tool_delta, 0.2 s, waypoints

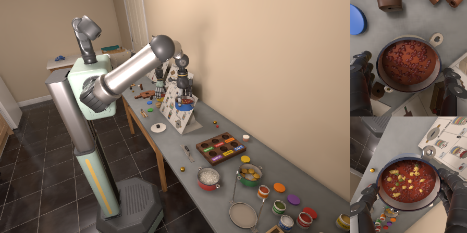R 15 543 1020, -1 100 0, 39 0 92, 113, tips 0 -65 146, 23 60 148, 0 66 147, -23 63 147. L -191 827 1689, 0 100 0, 46 0 89, 126, tips 0 76 145, 23 -74 147, 0 -74 147, -23 -74 147. Base. Camera 1665, -4 55 84, 100 7 0

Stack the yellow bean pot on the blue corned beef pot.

R500500499500500500485t500537501i500484501m500480503r500478502 L500500512500500500500 B500500500
